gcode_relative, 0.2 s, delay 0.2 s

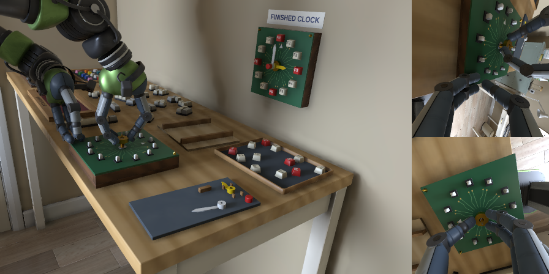R 467 -74 878, -3 0 -100, -100 -4 3, 16, tips 0 -16 145, 12 17 147, -12 15 147. L 376 -30 870, 24 -65 -72, 25 -68 70, 3, tips 0 11 145, 12 -9 147, -12 -8 146. Base. Camera 395 -709 1129, 35 86 -37, 93 -35 6

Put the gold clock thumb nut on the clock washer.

T1 G91 G1 X0.3 Y0.0 Z-0.6 A0.0 B0.0 C0.0 S0.9
T2 G91 G1 X0.0 Y0.0 Z0.0 A0.0 B0.0 C0.0 S4.7
T2 M100 (middle) 0.0 -1.3 0.0
